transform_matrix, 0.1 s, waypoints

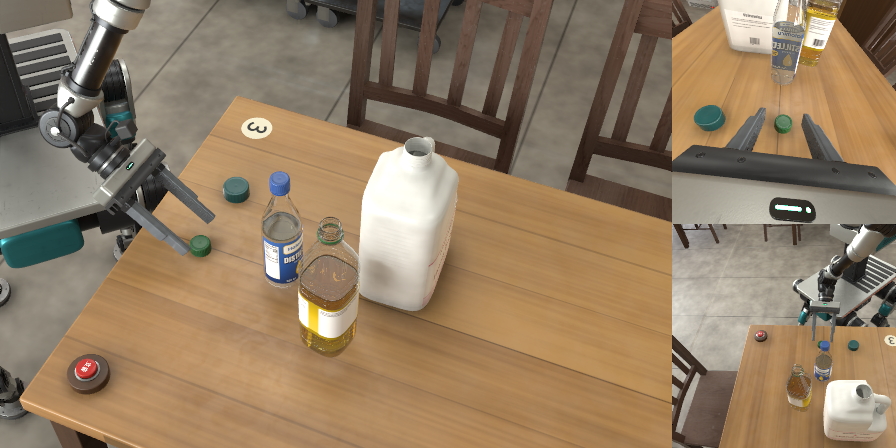R 473 250 41, 62 54 -57, 66 -75 0, 68. Camera 1453 68 1205, -59 27 -76, 39 92 2
matrix: 0.430 0.657 0.619 0.473 0.377 -0.754 0.538 0.250 0.820 0.002 -0.572 0.041; gripper: 0.068

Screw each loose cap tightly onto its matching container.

matrix: 0.436 0.656 0.616 0.478 0.379 -0.754 0.536 0.254 0.817 0.000 -0.577 0.023
